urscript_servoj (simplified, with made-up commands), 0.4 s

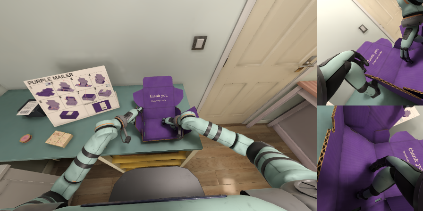R joints 28 38 -51 107 50 -64 26, 409 -88 14, 9 -6 -99, 62 78 1, 66, tips 11 -1 104, 16 78 105, 3 78 105. L joints 6 25 -26 126 36 -58 23, 413 82 136, 39 -28 -87, -72 49 -48, 28, tips 10 -11 92, 13 -65 91, 5 -37 63. Torso joints 349. Base. Head -3 49. Camera 84 -5 625, 64 -3 -77, -5 -100 0
right: servoj([0.4942, 0.6609, -0.8970, 1.8594, 0.8766, -1.1161, 0.4453])
right: rq_move(45)
right: set_thumb([0.011, -0.001, 0.104])
right: set_index([0.016, 0.078, 0.105])
right: set_middle([0.003, 0.078, 0.105])
left: servoj([0.1001, 0.4340, -0.4451, 2.2021, 0.6255, -1.0205, 0.3998])
left: rq_move(168)
left: set_thumb([0.010, -0.011, 0.092])
left: set_index([0.013, -0.065, 0.091])
left: set_middle([0.005, -0.037, 0.063])
set_torso([0.349])
set_base([0.000, 0.000, 0.0000])
set_head([-0.0510, 0.8476])

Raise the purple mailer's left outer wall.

right: servoj([0.4902, 0.6551, -0.9048, 1.8388, 0.8707, -1.1018, 0.4320])
right: rq_move(51)
right: set_thumb([0.013, 0.001, 0.104])
right: set_index([0.018, 0.078, 0.105])
right: set_middle([0.003, 0.077, 0.105])
left: servoj([0.0159, 0.5508, -0.2355, 2.1791, 0.9142, -1.0327, 0.5481])
left: rq_move(180)
left: set_thumb([0.016, -0.015, 0.090])
left: set_index([0.013, -0.065, 0.092])
left: set_middle([0.005, -0.036, 0.062])
set_base([0.000, 0.000, -0.0001])
